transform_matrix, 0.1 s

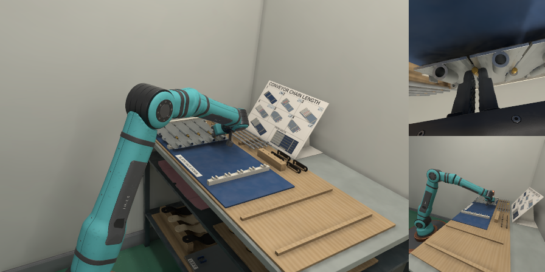R 554 705 52, -30 71 -64, -92 -39 0, 7. Camera 266 -774 705, 14 90 -40, 99 -13 7
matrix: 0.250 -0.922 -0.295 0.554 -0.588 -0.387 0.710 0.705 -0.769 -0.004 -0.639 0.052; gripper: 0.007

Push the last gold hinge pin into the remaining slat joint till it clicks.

matrix: 0.250 -0.922 -0.294 0.544 -0.587 -0.386 0.711 0.729 -0.770 -0.005 -0.638 0.051; gripper: 0.000
